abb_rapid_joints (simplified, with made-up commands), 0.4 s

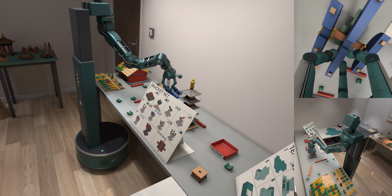R joints 68 45 69 34 -87 130, 351 -503 152, 4 -2 -100, -98 20 -4, 22, tips 0 -23 153, 15 9 152, -15 9 151. Torso joints 638. Base. Camera -503 -1500 729, 50 74 -45, 84 -53 5
MoveAbsJ [68.1,45.1,68.5,33.6,-86.8,129.7], v10, fine, tool0;
g_MoveTo 22.3;
Set_thumb [0.0,-23.4,152.8];
Set_index [14.9,8.6,151.5];
Set_middle [-15.4,8.9,150.9];
Set_torso [638.3];
Set_base [0.0,0.0,0.0];

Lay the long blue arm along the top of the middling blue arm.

MoveAbsJ [68.1,45.1,68.5,33.6,-86.8,129.6], v10, fine, tool0;
g_MoveTo 46.1;
Set_thumb [0.0,-35.4,151.9];
Set_index [28.6,16.6,151.5];
Set_middle [-28.9,16.8,151.9];
